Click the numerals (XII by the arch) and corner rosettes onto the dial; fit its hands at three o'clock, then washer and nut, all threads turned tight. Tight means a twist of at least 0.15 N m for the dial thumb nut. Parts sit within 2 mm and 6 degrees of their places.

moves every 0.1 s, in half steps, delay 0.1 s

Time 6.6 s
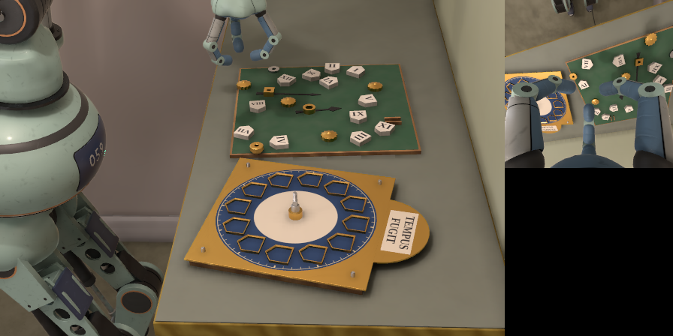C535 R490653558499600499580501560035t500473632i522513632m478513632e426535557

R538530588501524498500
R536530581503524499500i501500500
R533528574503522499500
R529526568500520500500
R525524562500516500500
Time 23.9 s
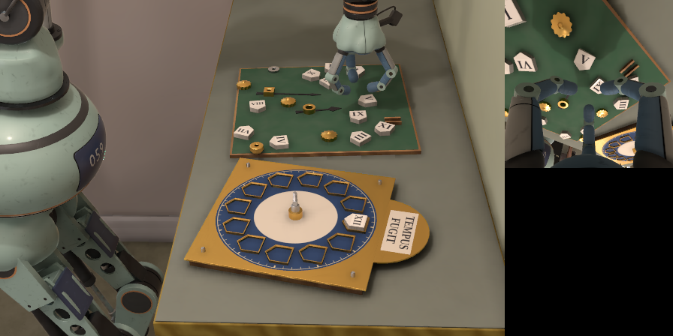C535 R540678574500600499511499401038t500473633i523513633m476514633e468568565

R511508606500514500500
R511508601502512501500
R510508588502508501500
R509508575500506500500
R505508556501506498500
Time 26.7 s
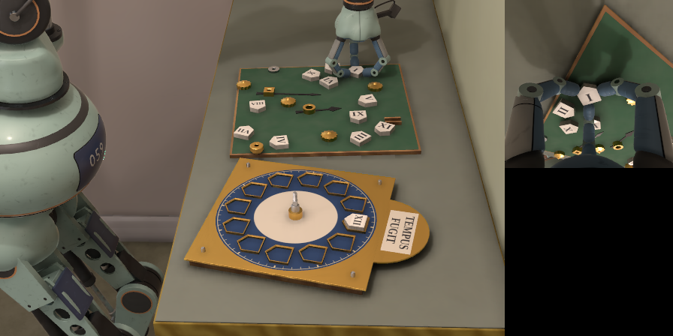C535 R543689606500600500499500400029t500477633i519511633m481511633e473581581

Rt500503497i494496495m506496495
Rt500506496i490494493m510494493
Rt500507496i490494494m510494494
hold
R500496500
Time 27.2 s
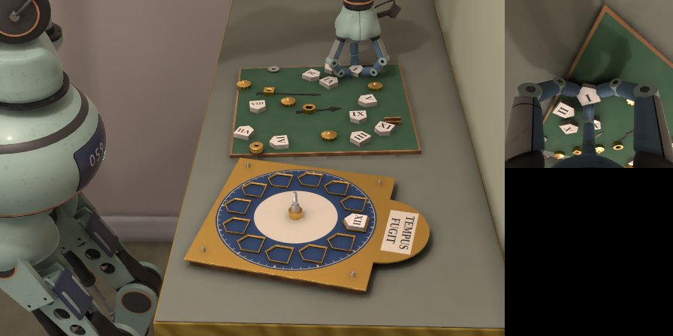C535 R543689606500600500499500400027t500477632i518510632m482511632e473581581

R500492500
R500488500
R500484500
R500482500
R500482500
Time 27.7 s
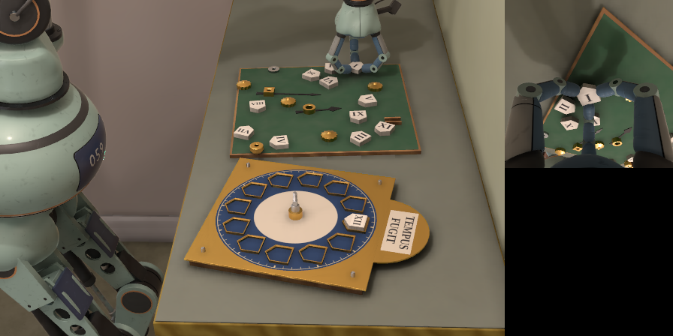C535 R543686605500600500499500400027t500477632i518510632m482511632e473580581

R500486500
R500490500
hold
hold
hold
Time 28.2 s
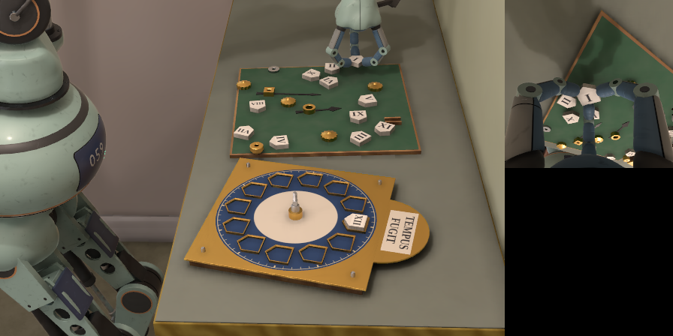C535 R543684605500600500499500400027t500477632i518510632m482511632e472578581

R500498496500496500500
R498498488500490500500
R497496475500484500500
R495496464502476501500
R492496449502468501500
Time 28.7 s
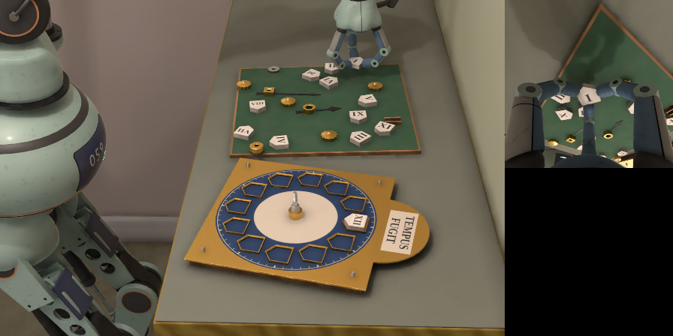C535 R542683601500600500511500401027t500477632i518510632m482511632e472576578

R490494438500464500500
R489494425500462500500
R489494416500462500500
R486494402500462500500m509493494
R485494393500462500500
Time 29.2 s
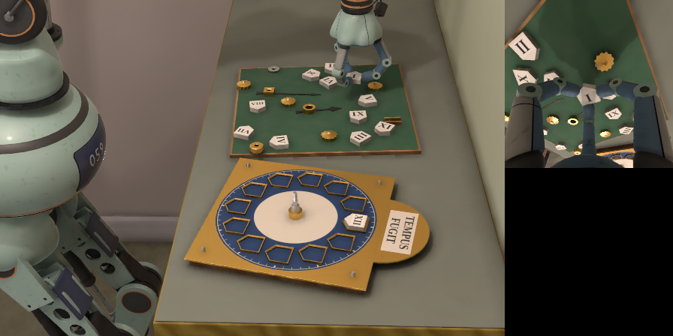C535 R539682579500600500545500411027t500477632i518510632m482511632e469569567

R484494390499460502500
R486496391499460502500
R486496391500462500500
R486496391500462500500
R483496392500460500500
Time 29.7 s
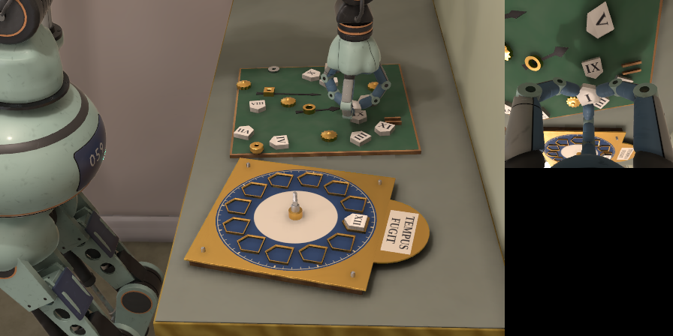C535 R535680549500600500574500433027t500477632i518510632m481510632e467565552

R484496390500460500500
R486498391498462499500
R486498391498462499500
R486498391500460500500i492494495
R484500390500460500500
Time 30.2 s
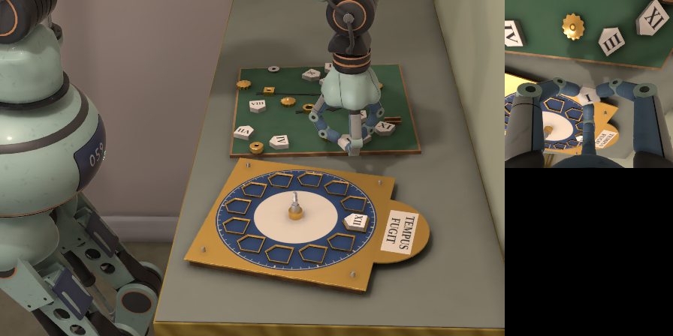C535 R531680519500600500593500464027t500477632i518510632m481510632e464565538

R485502393500462500500
R485502393500460500500
R485502393498460499500
R486502395498460499500
R489504409498462499500
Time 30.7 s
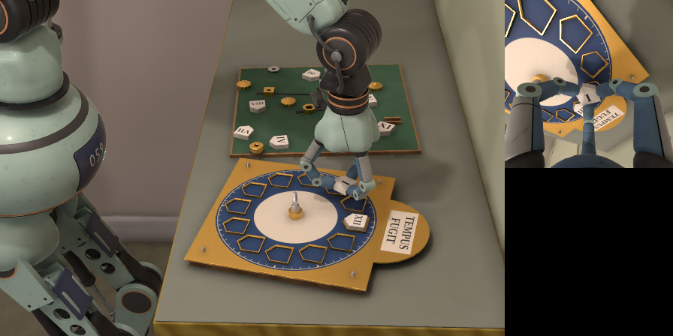C535 R527680490500600500600500501027t500477632i518510632m482510632e463570524

R489506420500462500500
R492506434500462500500
R494508446498466499500
R495508459498472499500
R496508473500480500500
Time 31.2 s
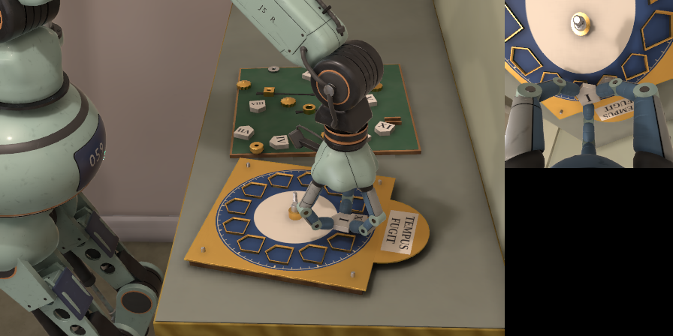C535 R524682473500600500594500533027t500477632i518510632m482510632e463576515

R498508484500488500500
R499506493
R499506497
hold
hold
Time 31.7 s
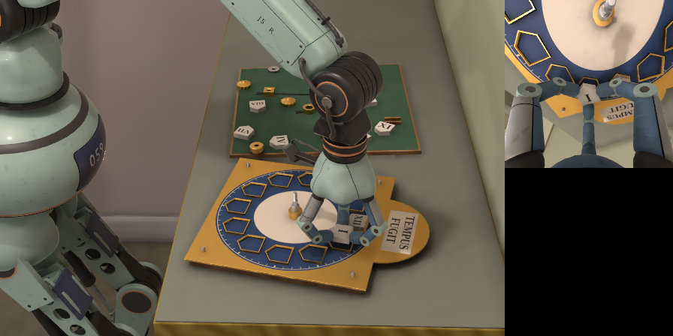C535 R524684470500600500593500538027t500477632i518510632m482510632e463578514

hold
R499502502i492494495m509492493
hold
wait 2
R502502501500498500500
R501506503
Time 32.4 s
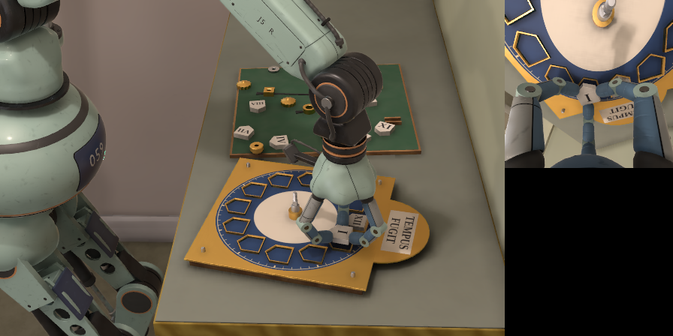C535 R524684470500600500592500538027t500476632i518509632m481510632e463578514

R501508503
R499506502
R499506502500498500500
R500506500
hold
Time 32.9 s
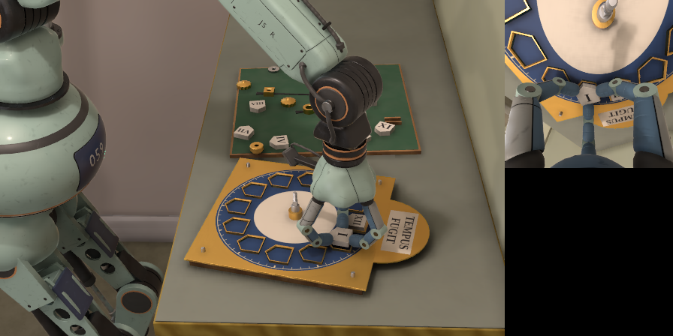C535 R524686471500600500592500539027t500476632i518509632m481510632e463579514

R500502500t500506497i494495496m507494495
R500502500t500502499i498498499m502498499
Rt500499500i501501500m499500500
Rt500497500i503501500m497502500
Ri502501500
Rm499501500
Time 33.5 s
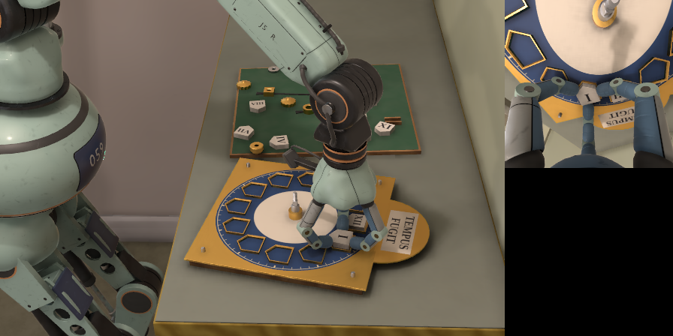C535 R524686471500600500592500539031t500474632i519510632m480511632e464579513

Rt500501500i502502500m499501500
hold
hold
hold
R500492500
R500486500
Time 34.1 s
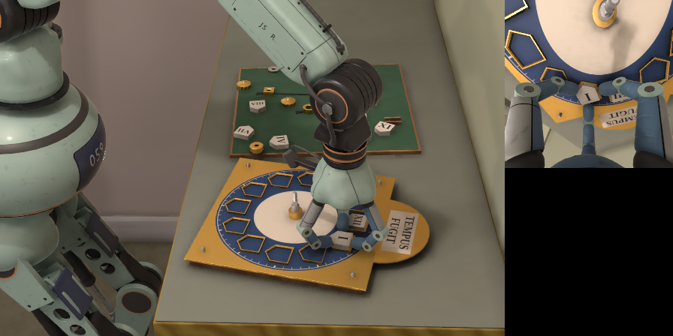C535 R524686471500600500592500539034t500475632i522512632m478512632e463579514

R498486499
R499490497
R499494497
Rm500501500
hold
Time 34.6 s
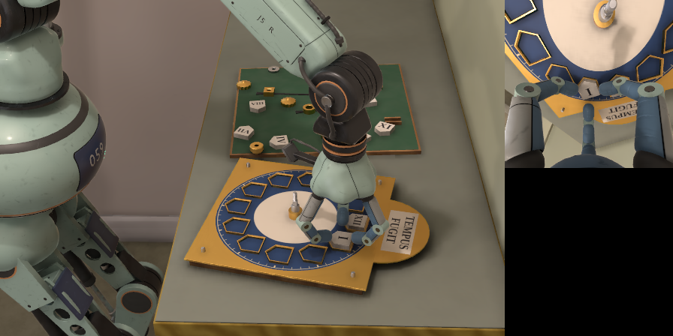C535 R524683471500600500592500539034t500475632i522512632m478513632e463578514

Rt500506500i495497500m505497500
Rt500512500i490494500m510494500
Ri490494500m510494500
Rt500499500i499500499m501499499
Rt500501499i496498497m504498497
Rt500502500i497499500m503498500
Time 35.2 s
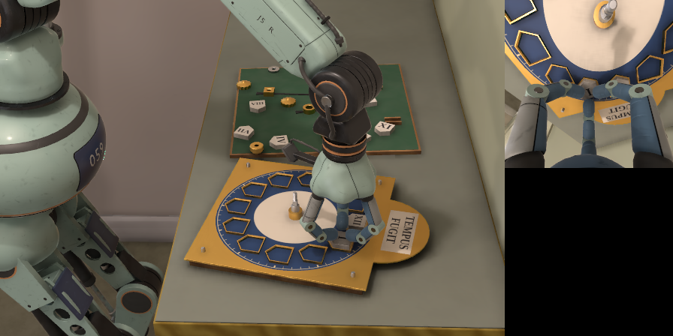C535 R524683471500600500592500539016t500483632i514508631m486508631e463578514

Rt500503501i497498501m503498501
Rt500501501i501500501m499500501
Rt500503499i497498498m504498498
Rt500502500i499500500m501500500
Rt500502498i497498498m504498498
Rt500499500i501501501m499501501
Rt500500501i501500501
R500504500
R500508500
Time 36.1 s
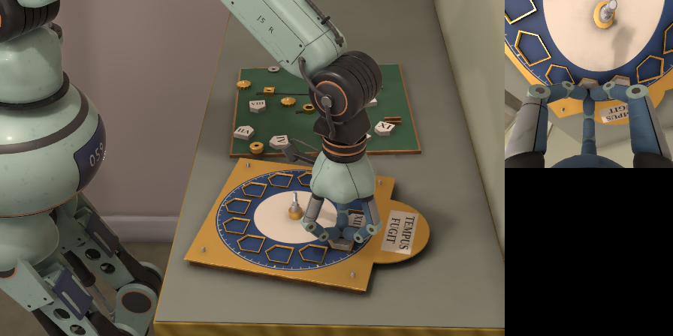C535 R524683471500600500592500539008t500488632i510506632m490506632e463578514

R500510500
R500512500
R500516500
R500524500
R500530500i500500501
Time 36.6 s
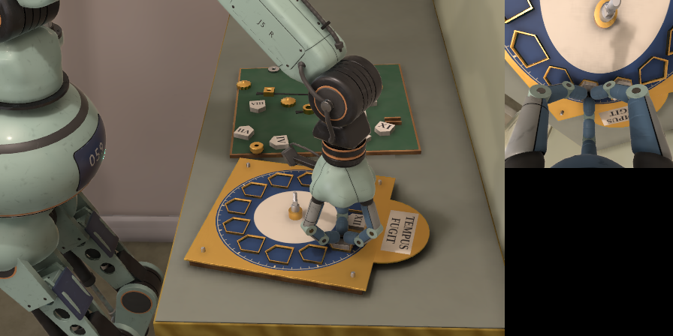C535 R524685470500600500592500539008t500488631i510506631m490506631e463579513

R500538500t500500501i499500500m501499500
R500542500t500503499i495498498m504497498
R500542500t500506498i492496496m508495496
Rt500506499i492495497m508495497
R499538502
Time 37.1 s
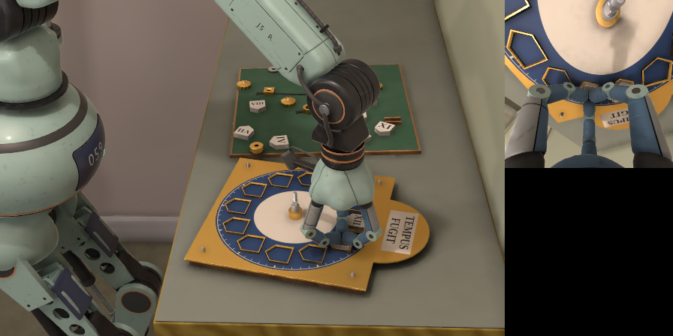C535 R524687470501600499592500539001t500491627i508504627m493505627e464580513

Rm506496499
hold
R499534502
R499524502t500501503i497500501m503498501
R499510502t500497504i502503504m498501504
R499494502t500494505i506505505m495503505
R501478503t500488505i510507505m490505505
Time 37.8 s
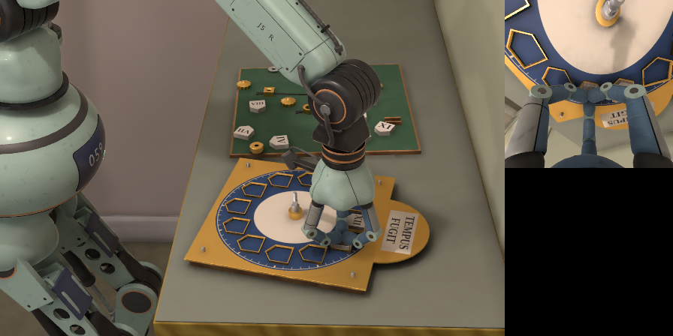C535 R524686470500600500592500539001t500491629i507503628m493505628e463579513

R501466509t500479504i516509503m481510504
R501464518500502500500t500486501i512507501m487507501
R502470533t500494500m493504500
R503474551500502500500t500500499
R503478572500504500500
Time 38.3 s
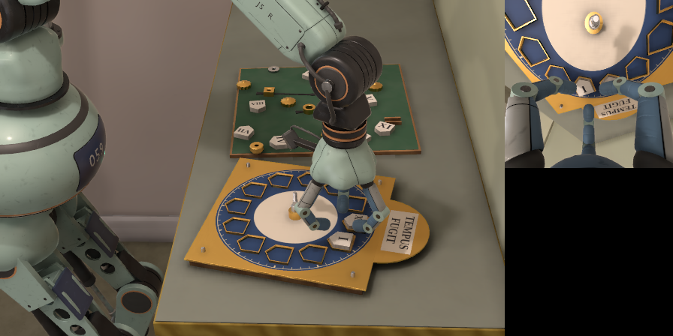C535 R524678476500600500592500538039t500472633i523513632m476514633e461572518

R503482590500506500500
R505486601500506500500
R506488608502506501500
R505492610502506501500
R505494610500508500500
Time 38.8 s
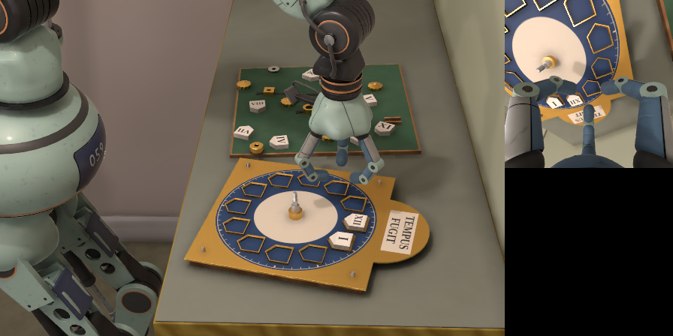C535 R525674499500600500594500534039t500472632i524514633m476514633e460564530

R505496610499510502500
R506500613502510501500
R507502611502510501500
R505504610502512501500
R505506610500512500500
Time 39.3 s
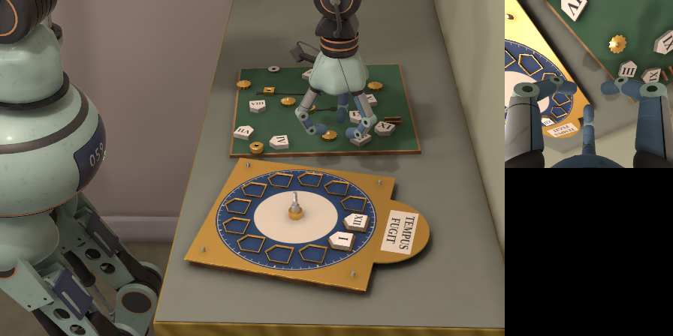C535 R527674532500600499597500524039t500472632i524514633m476514633e460558546

R507506611500512500500
R506508608502510501500
R505510610502510501500
R506510608500510500500
R506510613500510500500
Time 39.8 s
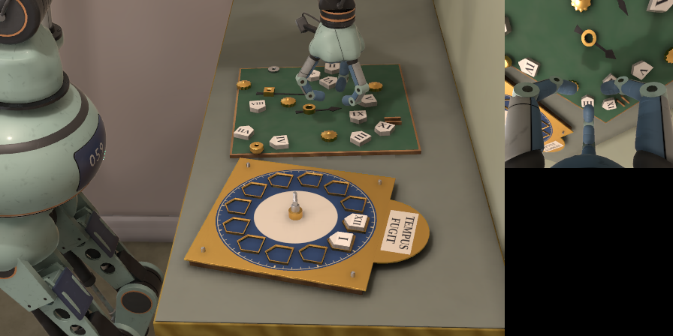C535 R529676562500600499599500514039t500472632i524514633m476514633e462559560

R505512610502510501500
R506510608503508499500
R506512608501506498500
R505510605500506500500
R506510593
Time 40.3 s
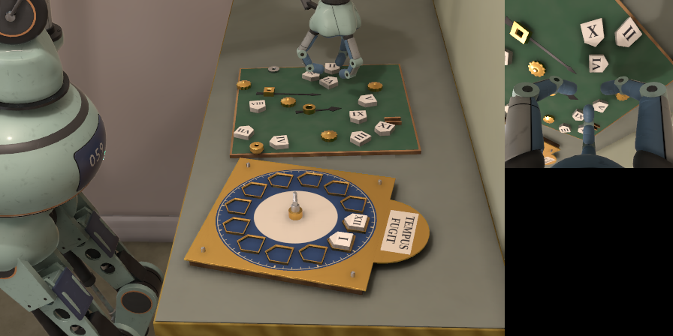C535 R531678592500600499600500506039t500472632i524514633m476514633e465565575

R505510578503504499500
R503510557
R503506542500502500500
R501506524
R501504509
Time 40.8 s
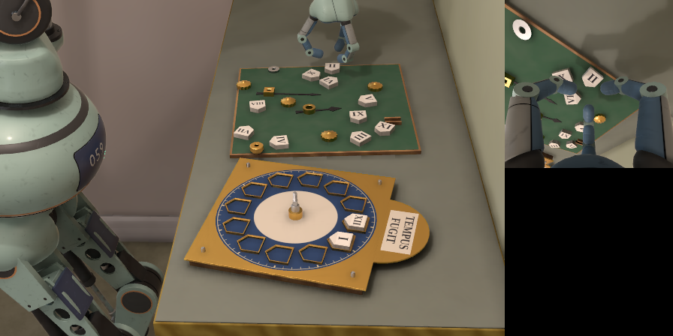C535 R532681610500600499600500503039t500472632i524514633m476514633e466570582

hold
R500502500
hold
hold
hold
R500508500
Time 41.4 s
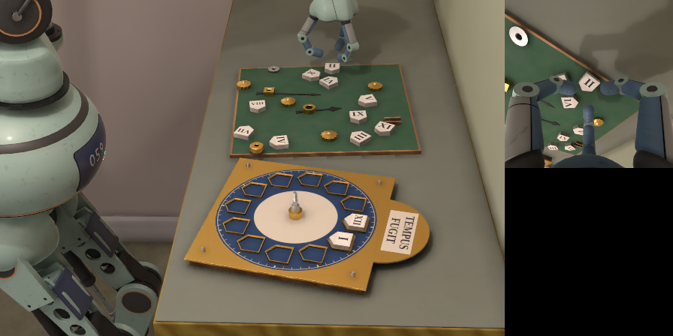C535 R532681610500600500600500503039t500472632i524514633m476514633e466570582

R500516500
R500522500
R499524502500502500500
R499524502
R499522502
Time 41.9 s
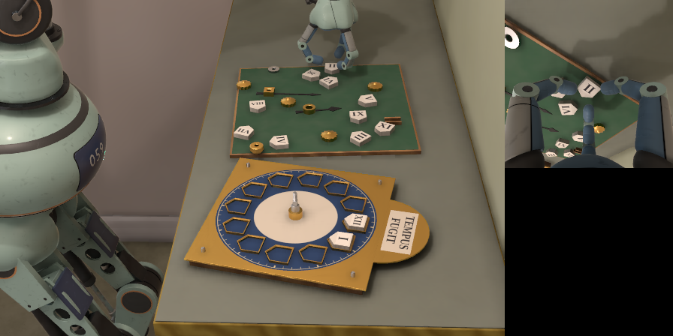C535 R532687610500600500600500502039t500472632i524514633m476514633e468573583

R500516500
R500510500
hold
hold
Rt500506500i496498500m505497500
hold
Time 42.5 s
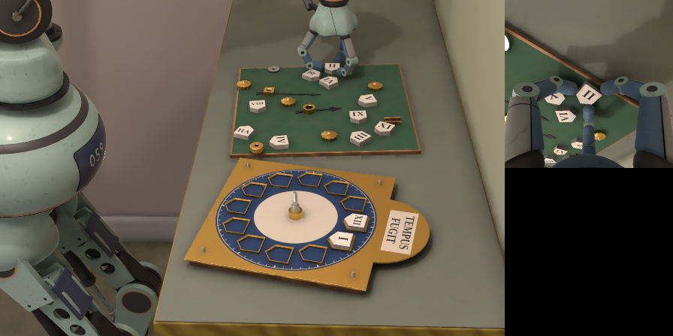C535 R532689611500600500600500502039t500473632i524514633m476514633e469574583

Rt500505500i496498500
Rt500503500i496498500m505497500
Rt500498500i499500500m501500499
Rt500500499i496498498m505497497
Rt500504497i492495495m509495494
